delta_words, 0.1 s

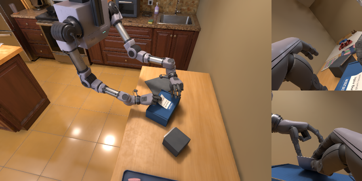R 171 741 655, 90 41 15, 43 -82 -37, 0, tips 15 41 124, 21 51 125, 5 51 124, -12 43 56, -28 40 51. L 267 699 642, 6 71 -71, -6 71 70, 91, tips 15 7 125, 25 -100 125, 5 -100 125, -11 -40 66, -27 -38 59. Base. Camera 858, 0 71 71, 100 0 0

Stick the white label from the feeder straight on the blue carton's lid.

R left 2 down 2 away 2 tipaway 0t502513495i499491496m500494497r500499500l500500500 L left 13 down 5 near 27 tipaway 0 close 1t500500500i500500500m500500500r500500499l500500500 B500500500
